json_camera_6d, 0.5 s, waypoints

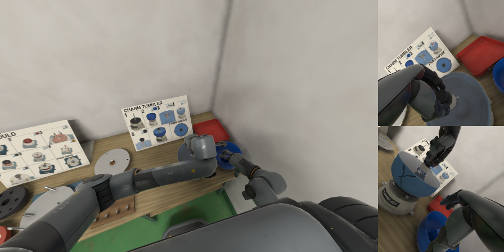R 207 198 646, -7 38 92, -50 -81 30, 96, tips 17 -13 122, 29 106 123, 6 107 125, -13 40 67. L 27 119 630, 0 67 74, 36 69 -62, 31, tips 16 -23 123, 26 -71 125, 6 -71 124, -13 -42 57. Base. Head -14 49. Camera 769, 0 -66 -75
{"right": {"position": [0.207, 0.198, 0.646], "rotation": [-0.863, 0.441, -0.245, -0.500, -0.814, 0.296], "gripper": 0.096, "thumb": [0.017, -0.013, 0.122], "index": [0.029, 0.106, 0.123], "middle": [0.006, 0.107, 0.125], "ring": [-0.013, 0.040, 0.067]}, "left": {"position": [0.027, 0.119, 0.630], "rotation": [0.931, -0.273, 0.241, 0.364, 0.692, -0.624], "gripper": 0.031, "thumb": [0.016, -0.023, 0.123], "index": [0.026, -0.071, 0.125], "middle": [0.006, -0.071, 0.124], "ring": [-0.013, -0.042, 0.057]}, "base": [0.000, 0.000, 0.000], "head": [-0.251, 0.848]}

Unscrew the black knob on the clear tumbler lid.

{"right": {"position": [0.207, 0.198, 0.646], "rotation": [-0.863, 0.441, -0.245, -0.500, -0.814, 0.296], "gripper": 0.096, "thumb": [0.017, -0.013, 0.122], "index": [0.029, 0.106, 0.124], "middle": [0.006, 0.107, 0.125], "ring": [-0.013, 0.040, 0.067]}, "left": {"position": [0.026, 0.118, 0.630], "rotation": [0.998, 0.051, -0.049, -0.070, 0.742, -0.666], "gripper": 0.036, "thumb": [0.017, -0.020, 0.123], "index": [0.026, -0.074, 0.125], "middle": [0.006, -0.072, 0.124], "ring": [-0.013, -0.041, 0.062]}, "base": [0.000, 0.000, 0.000], "head": [-0.250, 0.848]}
